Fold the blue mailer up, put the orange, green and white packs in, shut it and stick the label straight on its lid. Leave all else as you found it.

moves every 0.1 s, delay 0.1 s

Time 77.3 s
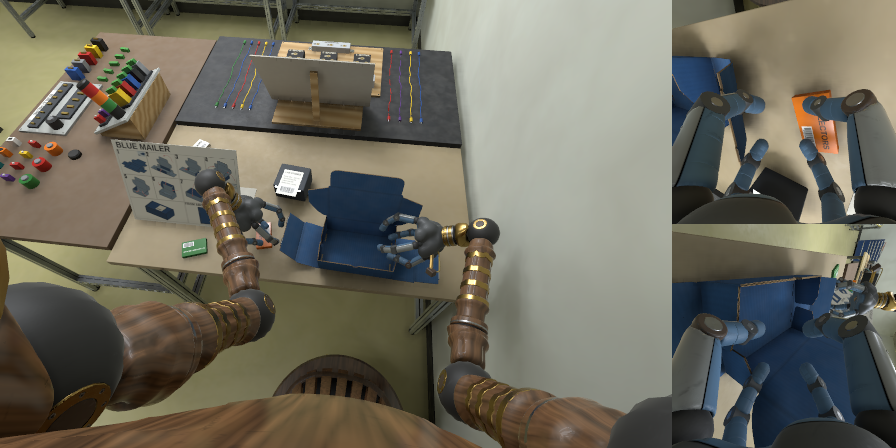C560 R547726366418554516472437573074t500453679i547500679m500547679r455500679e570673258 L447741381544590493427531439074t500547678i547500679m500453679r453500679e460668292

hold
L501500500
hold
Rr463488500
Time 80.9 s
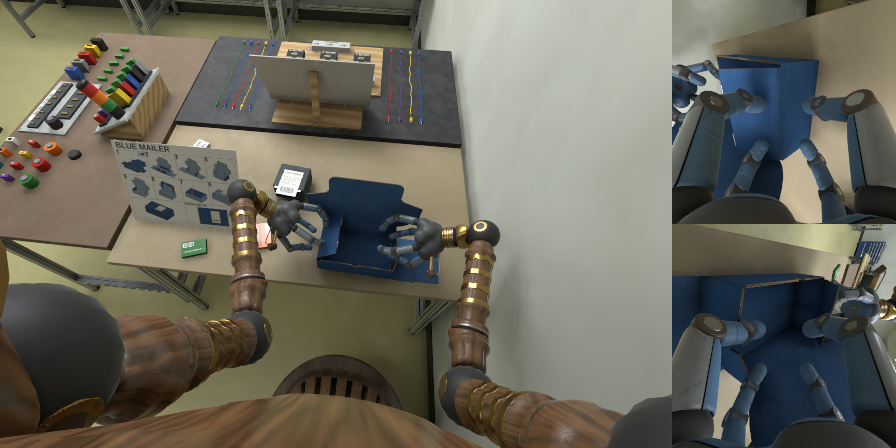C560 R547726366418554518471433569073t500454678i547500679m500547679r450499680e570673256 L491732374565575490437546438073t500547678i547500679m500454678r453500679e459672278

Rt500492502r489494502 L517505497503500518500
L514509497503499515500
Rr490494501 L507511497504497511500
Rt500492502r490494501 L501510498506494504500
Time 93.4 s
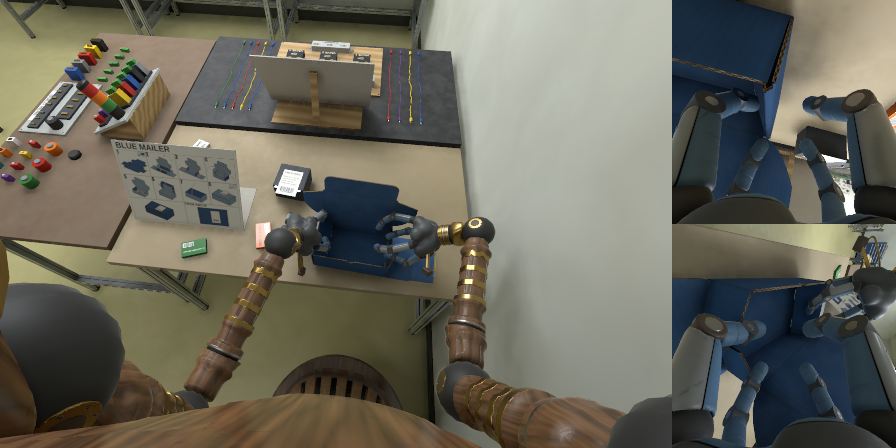C560 R544727367418555517470435570073t500454679i547500679m500547679r454498679e570673258 L483735381516577562435555448074t500547679i552498680m500453679r453500679e433673242

L497500501507499509500i492504499
Li491504498
Rt500486503r489497502 Li490504498
Rr489498501 Li489505498
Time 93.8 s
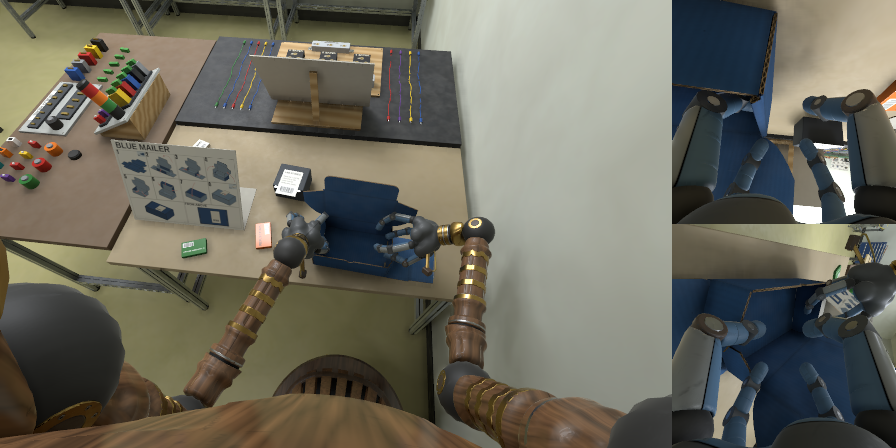C560 R544727367418555517471435570073t500454679i547500679m500547679r453499679e569673258 L483735381510574566431553451074t500547679i551499679m500453679r453500679e433673241

hold
Rt500485503 Li489505498
L496503500i488505497
L496506500
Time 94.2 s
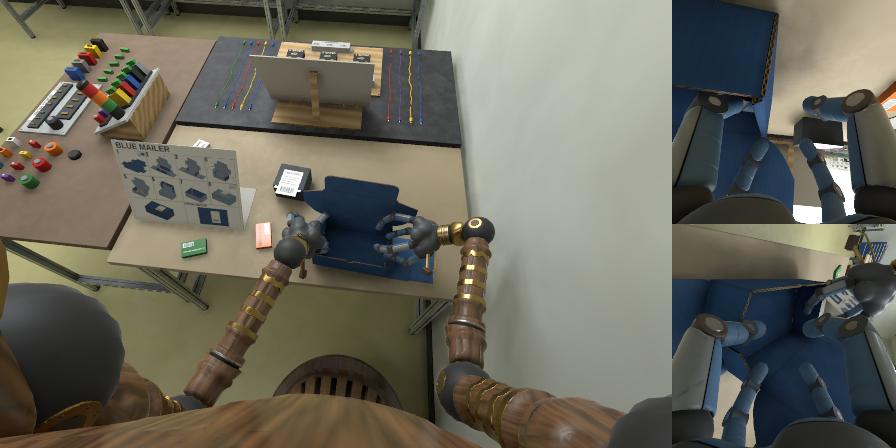C560 R544727367418555516471435571074t500454679i547500679m500547679r453499678e569673258 L483735381510574566431553451074t500547679i549499679m500453679r453500679e433673241

Rr489499502 L496508500i488506497
L496509501
L495509501
Rt500484503 L494510501i491508498
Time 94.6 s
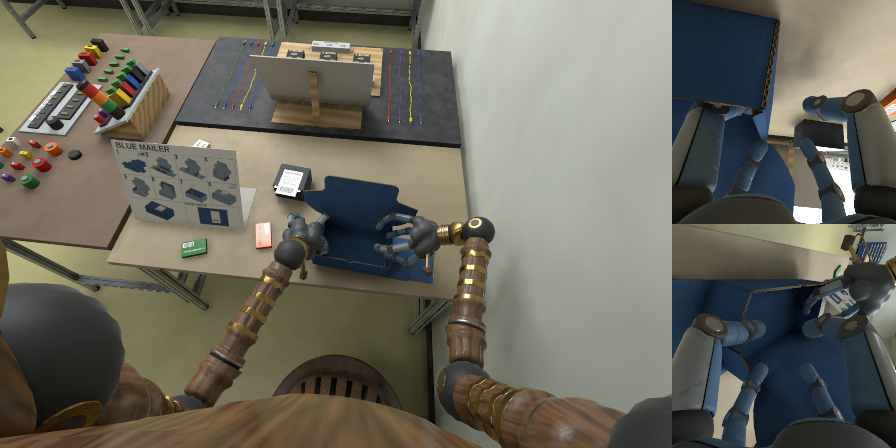C560 R544727367418555516471435570074t500454679i547500679m500547679r452500679e569673258 L483737382511574567432554451077t500547679i545498678m499451679r453500679e433673241

Rr491498502 L494510500i492508498m501503500
Rr492497502 Li493509498
Rr493497502 L494508501i494509499m502506500
Li495510499
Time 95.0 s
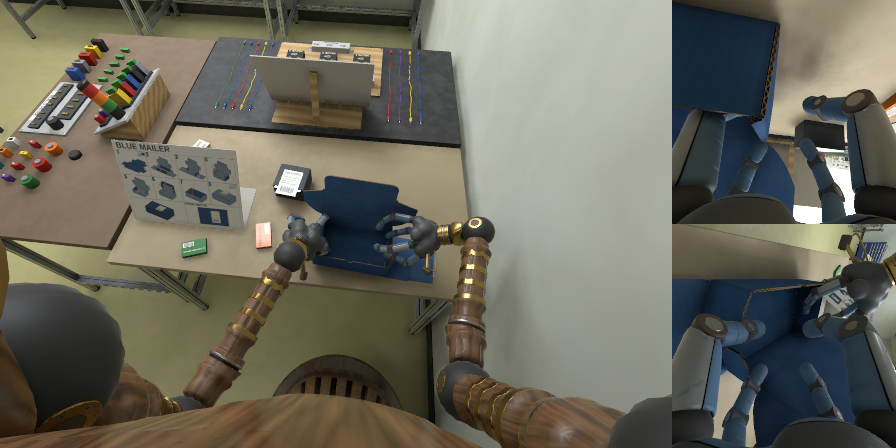C560 R544727367418555516471435570074t500453679i547500679m500547679r451500679e569673258 L483738382512573568432555452079t500547679i544498678m498449679r453500679e432673241

Rt500484502r494497502 Li496510499m503507500
Rr495497501 Li496510499m503508500
Li496510499m503509500
R496510496501501503500r496497501 Li496510499
Li497510499m503509499
Rr497497501 L493509500496500502500m503510499
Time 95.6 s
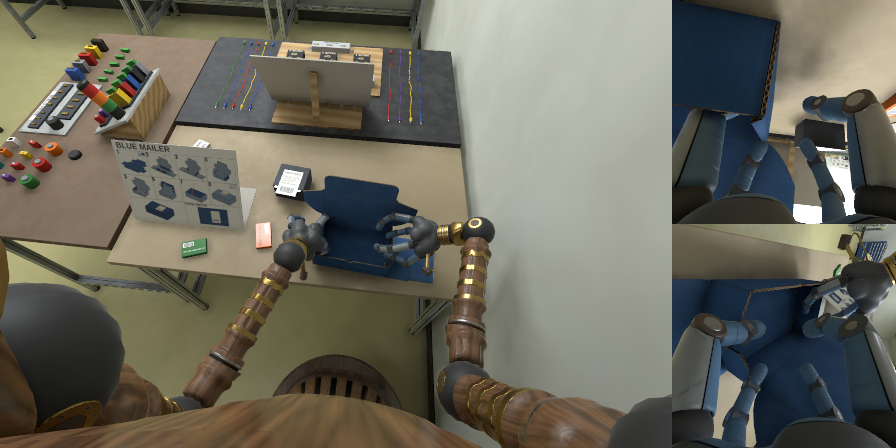C560 R544727367418555517471435571074t500453678i547500679m500547679r451500680e569673258 L483738382512572568432556452077t500547679i546500679m499450679r453500679e432673240

Rt500483503r497497500 L493510500494500501500
L493511500492499500500m503511499
Rr498497500 L493511500491499499500i496508499m503511498
L493512500491499499500m503512498
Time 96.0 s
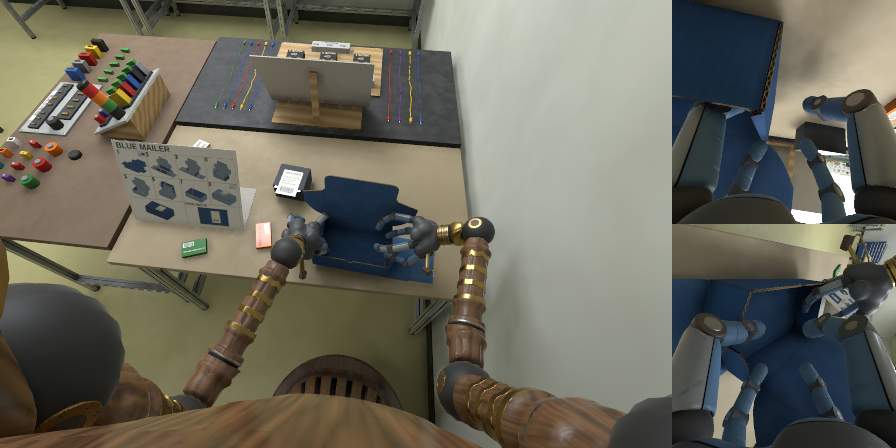C560 R544727367418555517471435571074t500453679i547500679m500547679r451500679e569673258 L483738382516575564434556450078t500547679i547503679m500450680r453500679e433673242

Rr499497500 L493513500491499500500i496505498m503513498
L494513499491499501500i495504498m502514498
Li495503498m502515498
Rr500497500 Li495502498m502517497
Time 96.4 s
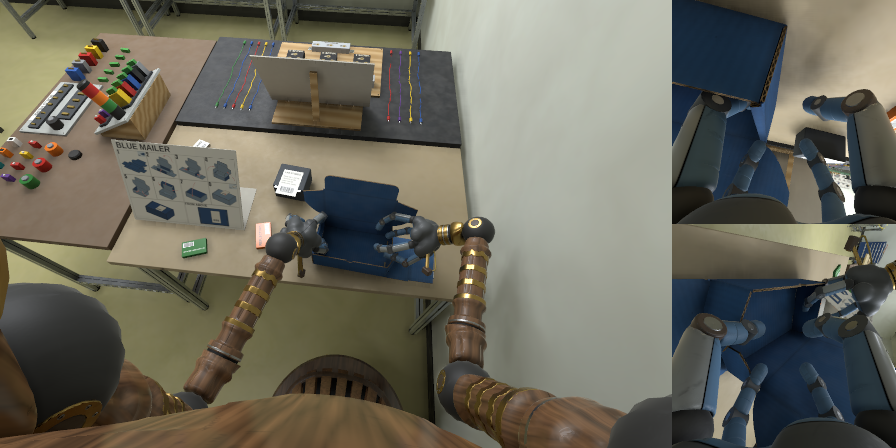C560 R544727368418555517471435571074t500453679i547500679m500547679r452500679e569673259 L483738382519577560437557447080t500547679i548504679m501448679r453500679e433673243

Li495501498m502518497
Li494500498m502519497
Rr500497500 L494513500494499503500i494499498m502520497
Rt500482504 L494514500492499503500i494499498m502521496
L494516500491499502500i494499498m501522496
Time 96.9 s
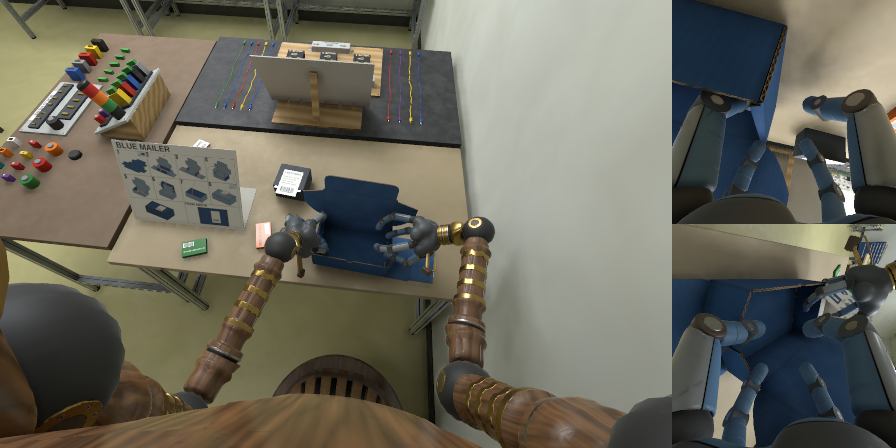C560 R544727368418555517471435571075t500453679i547500679m500547679r452499679e569673259 L483738382520578559437556446080t500547679i547503679m501447680r453500679e433673243

Rr500497500 L494517500491499502500i494499498m501523495
R496511496t500483503 L494518500491499503500i495499498m501524495
Rr500498500 Li495499498m501525494
Li497499499m502527494
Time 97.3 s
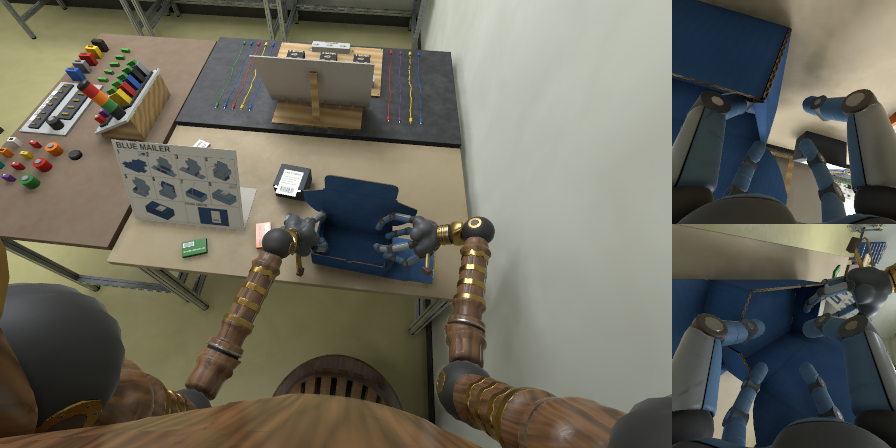C560 R544727368418555516471436571075t500452679i547500679m500547679r453499679e569673259 L483738382522579557438557445081t500547679i545500678m500447680r453500679e434673244

Rt500484502 Lm502528494
Li498499500m502529493
Rr500499500 Lm502530493
Li499499500m502531492
R497510497t500484502 Lm502532492
R497509497 Li500500501m502533491
R497508497r499499500 Lm502534491
R497506497 Li501500500m501534490
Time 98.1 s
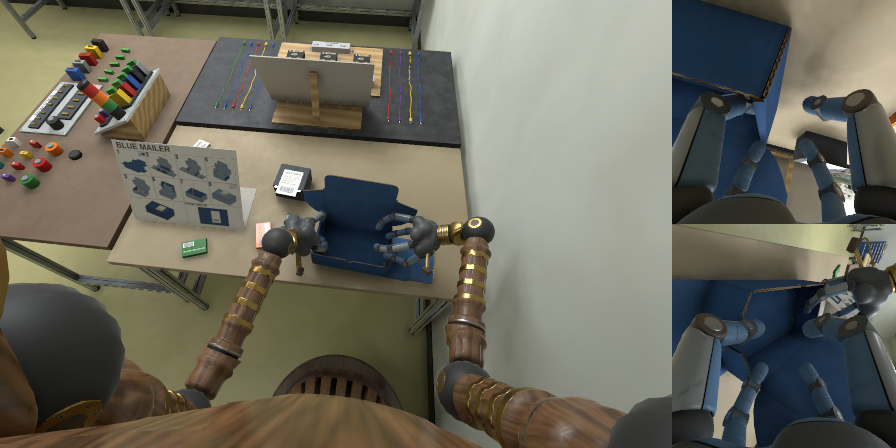C560 R544727368418555516471436571075t500452679i547500679m500547679r453499679e569673259 L483738382522579557438557446080t500547679i545500679m500448680r453500679e434673244

Li501500500m501535490
Rt500487502 Li502500500m501536490
Rt500488502r500501500 Lm501536489
R497507498t500489502 Lm501537489
hold
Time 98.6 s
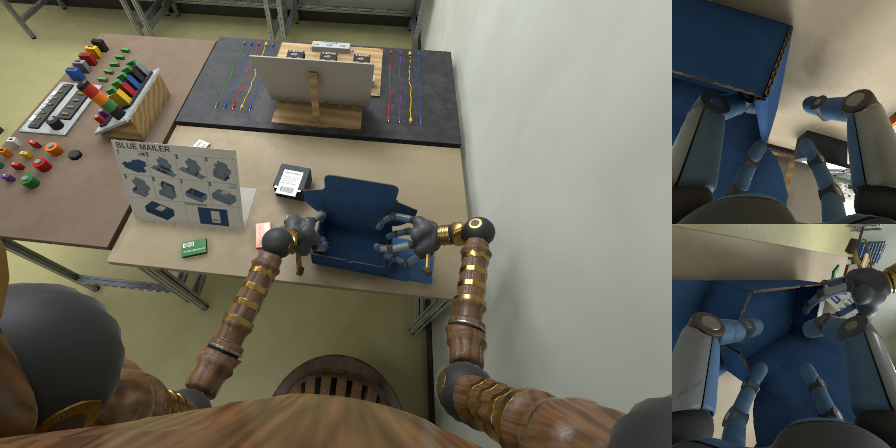C560 R544727367418554516472436571078t500450679i547500679m500547679r453500679e569673258 L483738382523579557438557446078t500547679i547500679m500449679r453500679e434673244

Rt500490502 Lm501537488
Rt500491502 Lm501538488
L494517498494499506500
R497505498t500492502 L494514499496499509500m501538487
L494511499498499510500m501538487
Rt500492502 L495509498499499510500m501537486
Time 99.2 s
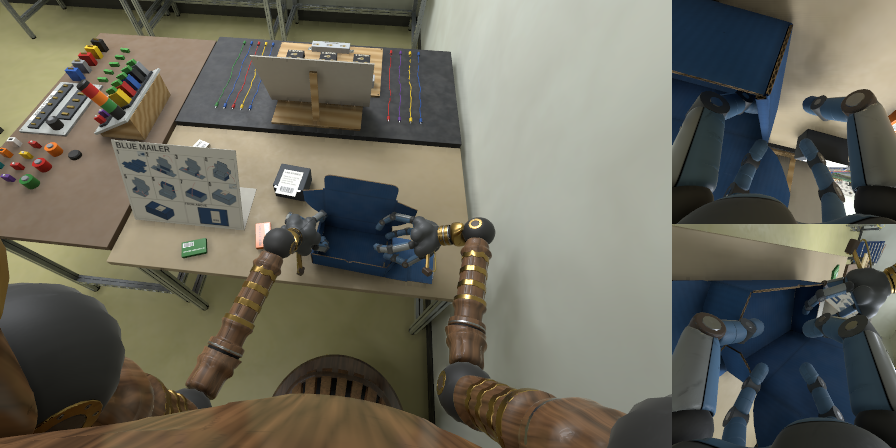C560 R544726367418554517472435571077t500450680i547500679m500547679r453500679e569673257 L483737382519578559435555448075t500547679i547500679m500453679r453500679e434673244

Rt500493502 L495507497500499510500
L495504497501498510500
R498505498502500501500t500493501 L499497500503499507500m499513494
Rt500493501 Lm497500501
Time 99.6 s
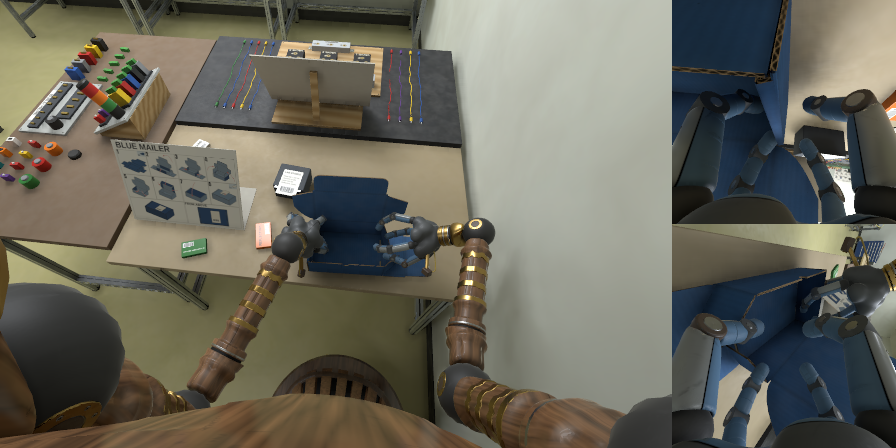C560 R544726366418554517472435571076t500451680i547500679m500547679r454501679e570673256 L483737381510578562430550449044t500547679i547500679m504484668r453500679e434673242

Rt500493501 Lm496492504
Rt500493501 Lm495486506
Rt500493501 Lm496482507
R499504499498500501500 L500501496496499500500t500503500i503501500m499477507r498500500
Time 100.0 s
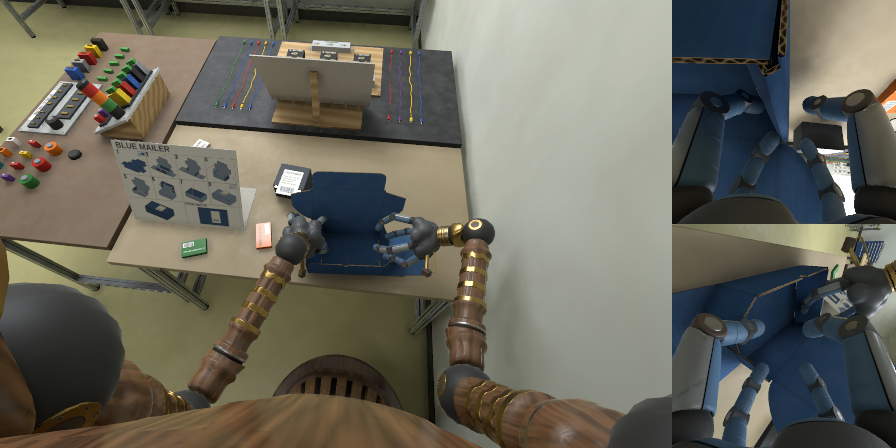C560 R544727366417554517472435571075t500452679i547500679m500547679r454501679e570673256 L483737381508578563429549449052t500547679i547499679m500475672r453500679e434673242

R499505501492500501500t500494501r498499501 L500503490490500499500m500480505
R499505501491500502500r498498501 L500504486485500499500t500502500i503502500m501485503
L500504485484500499500
R500504499t500498500r493496502 L501504485484500499500
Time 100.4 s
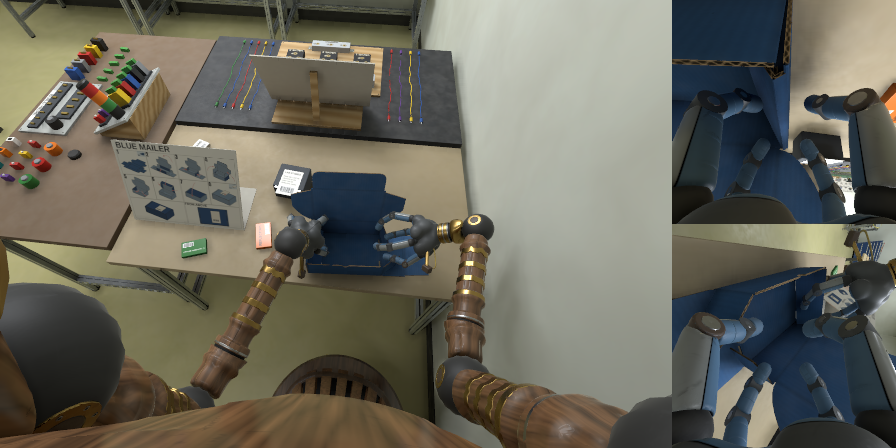C560 R544727366417554512473442577079t500449680i547500679m500547679r458502678e569672261 L483739376509586550430541442077t500550679i550499679m500453679r451500679e437674246

R500503499500500500500t500499500r491495502 L500505484483500499500
Rt500499500 L500503488486501499500
Rt500501500r490495503 L500501494
R499504498t500501500r489495503
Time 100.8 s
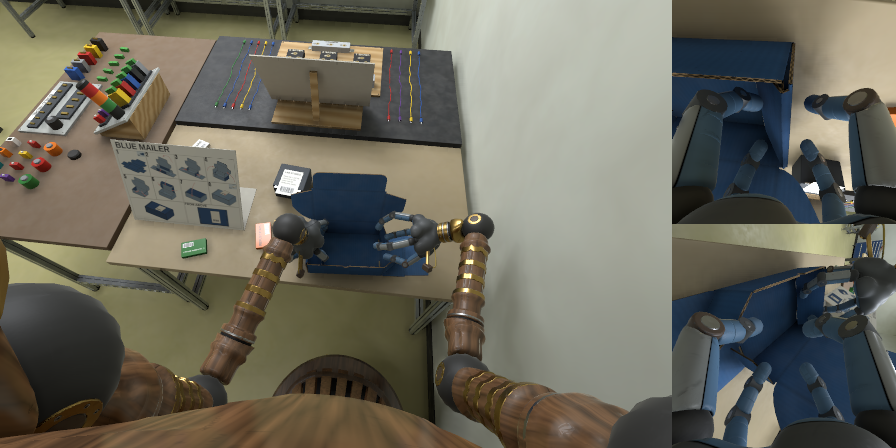C560 R544727367417555512473442577078t500449679i547500679m500547679r458501678e569672261 L483740370512594531430530435079t500550679i551500679m500451679r451500679e441674250

Rt500502500r488495503 Li499501500
Rr487495503
Rt500501500r486496503
hold
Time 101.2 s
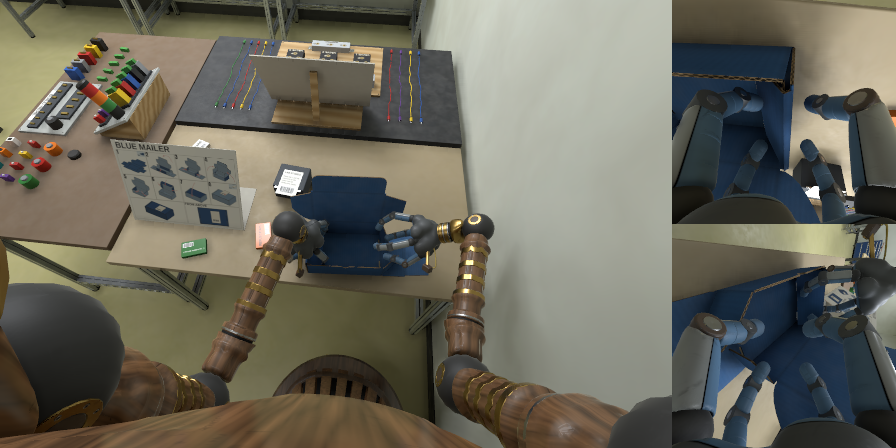C560 R544727366417555512473442577075t500452679i547500679m500547679r457499678e569672260 L483740370512595531430530435079t500550679i550500679m500451679r451500679e441674250

Rr485497503 Li498501500
Rr484497503
Rr483497504
Rr483497504
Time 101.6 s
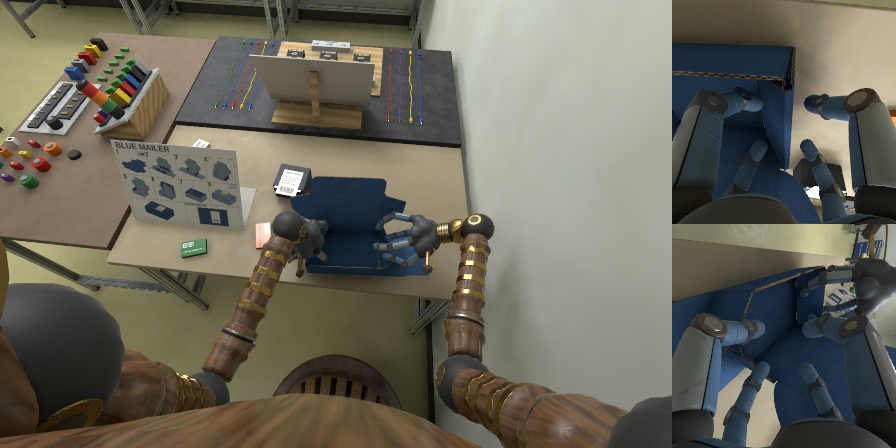C560 R544727366417555512473442577075t500453679i547500679m500547679r457499678e569672260 L483740370512595530430530435079t500550679i550500679m500451679r451500679e441674250

Rr482497504
Rr481497504
Li498500499
Rt500499500r482498503
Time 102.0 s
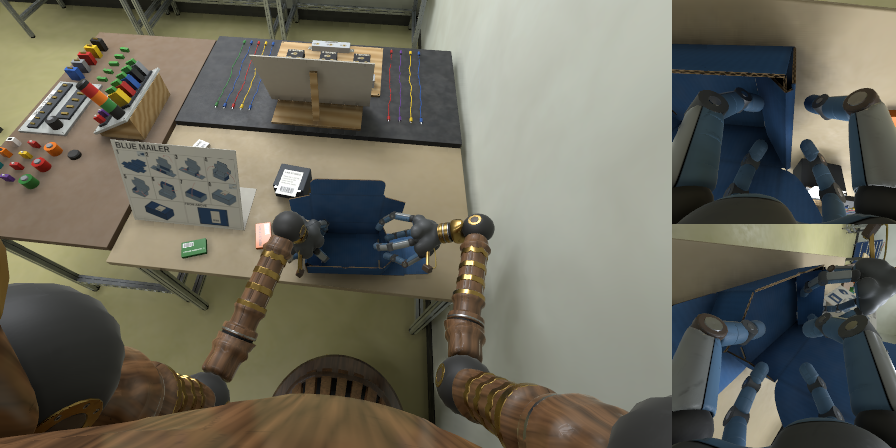C560 R544727366417555512473442577074t500453679i547500679m500547679r454499679e569672260 L483740370512595530430530435079t500550679i549500679m500451679r451500679e441674250

hold
L502501500t500496500m500504500r505500500
R498504500501500501500 L507502500499499500500t500490500i501500500m500510500r511500500
R498504499r486498502 L509502499498499500500t500489500m500512500r513500499
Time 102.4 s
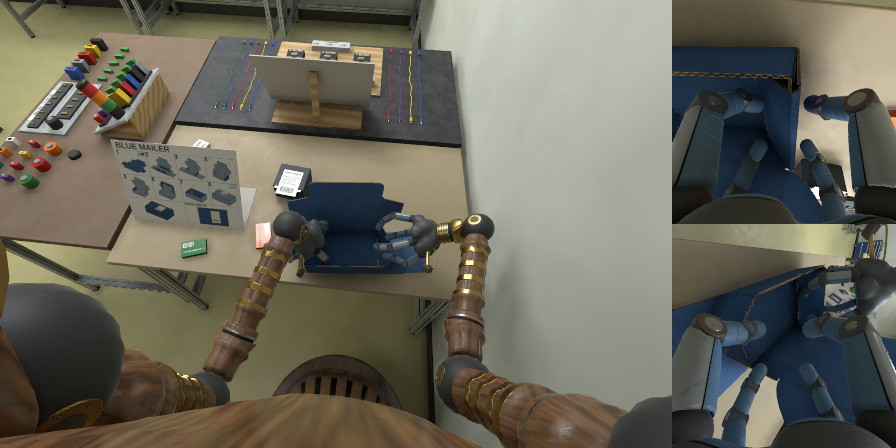C560 R544727366417555513473441576073t500454678i547500679m500547679r451499679e569672260 L484741371511595530431529434072t500546679i548500678m500454679r455500679e442674251

L504502499t500488500m500512500r513500499
Rt500497501r487499502 L500503500500500499500t500502500m500512500r499500500
Rt500496501r488499502 L500503500500500498500m500512500r497499499
Rr489499502 L499502500m500513499
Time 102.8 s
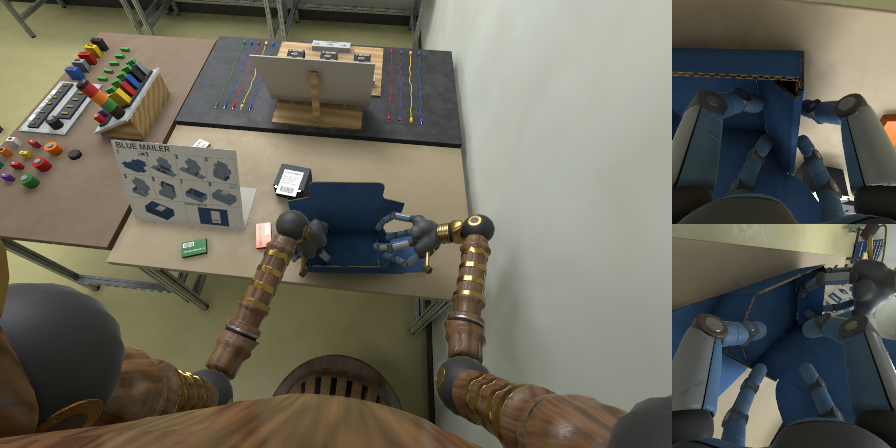C560 R544727366417555513473441576072t500455678i547500679m500547679r450500679e569672260 L485742370512595529431529433055t500543679i549500678m500468679r460501679e442674252

L498502500500500499500t500492498i495500499m500503498r509499497
R499504499501499501500t500495502r490499502 L498503499500500499500t500478493i476500492m500520488r529500489
Rt500494502r491499502 L497503499t500468485i460500481m500533475r544500477
L498502499500500499500t500469483i459500478m500539470r542499474
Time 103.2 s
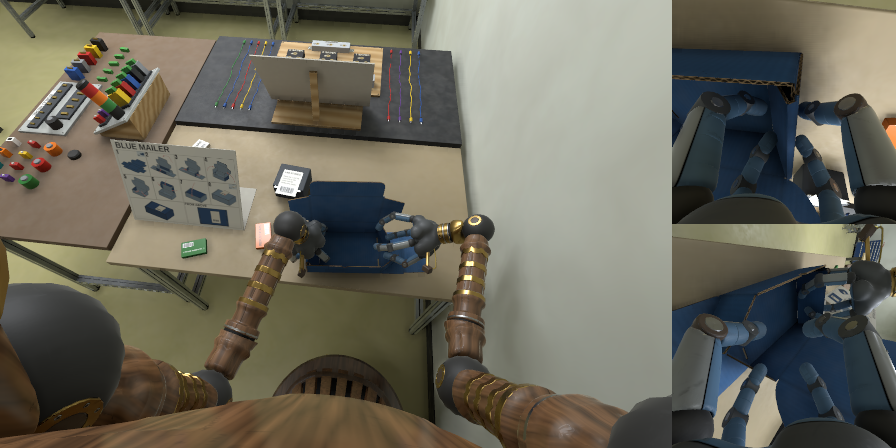C560 R544727366417555513473441576073t500454679i547500679m500547679r450500680e569672260 L483743371513595529432529433023t500527674i529500672m501485671r476502673e442674251

R497504499500500501500r492499502 L500502499t500480488i475500486m499525482r529496482
Rt500494501r493499501 L500502499500500499500t500487494i487500495m493522487r524492486
R498504499 L500502499500500498500r523490486
Rr494499501 L499502500m493523485r522489486
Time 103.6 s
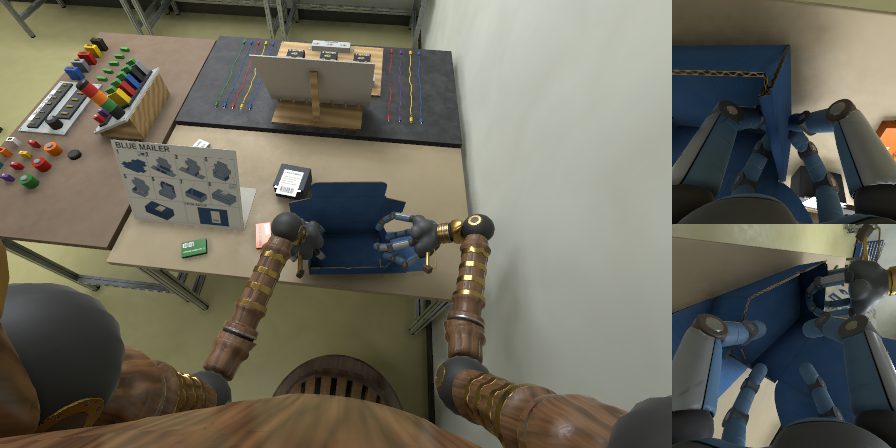C560 R544727366417555512473441576074t500454679i547500679m500547679r450500679e569672260 L483745370514595529432530433008t500518671i517500667m505491669r486506670e441674251

Rt500494501 L499503500i487500492m492523483r522488484
Rr495499501 L498502500i486500490
Rr496499501 L497502500500500498500t501488492i485501489r522486483
Rt500494502 Lt501488493i484501489m491523483r521486484
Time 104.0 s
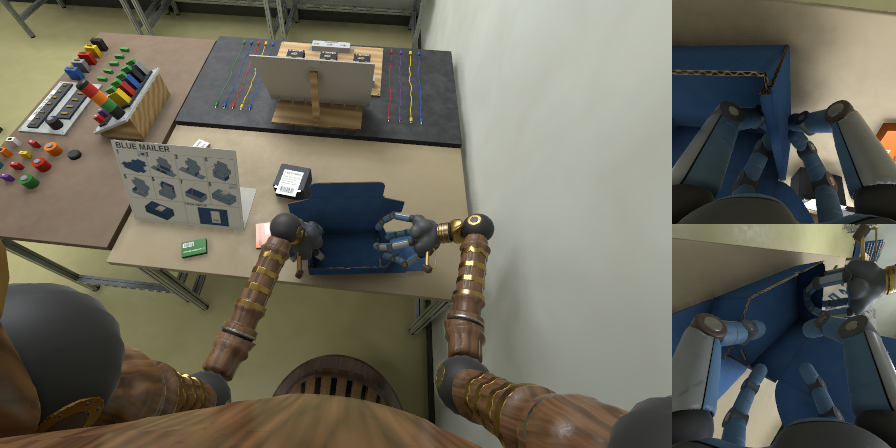C560 R544727367417555512473442577074t500453679i547500679m500547679r450500679e569672260 L482745371515595529432531433008t500517671i517500667m505490669r486506670e441674251

Rr497499501 L497502500t501489493i484501488m490523483r521485484
Rr498498501 L497502500500500498500t501489494i483501488r521484484
Lt501490494i483502487m489521485
Rr499498501 Lt501490494i482502486m489520486r521483484
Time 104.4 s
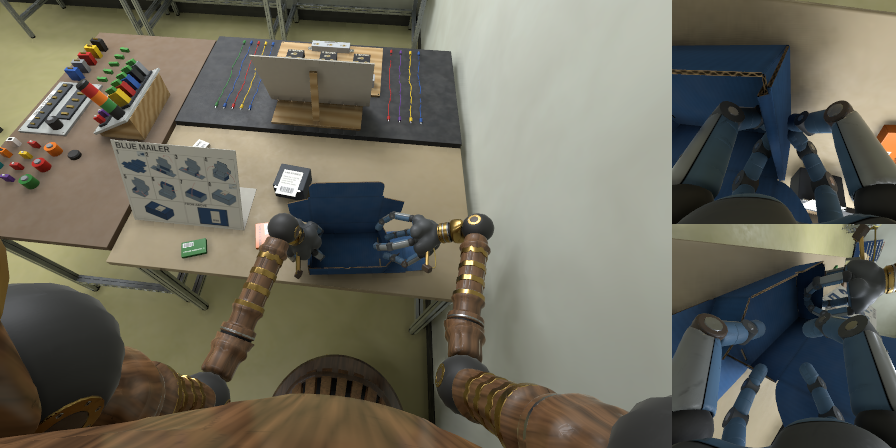C560 R544727367417555512473442577074t500453679i547500679m500547679r450500680e569672261 L482745371516594529433532433008t500517671i517499667m505490670r486505670e441674251

Rt500494501 L497502500t501491494r521483484
Rr500499500 Lt501491494i481502485m488522485r521482484
Rt500493501 Lt501491495i480503484r521481484
Lt502492495i480503483m487521486
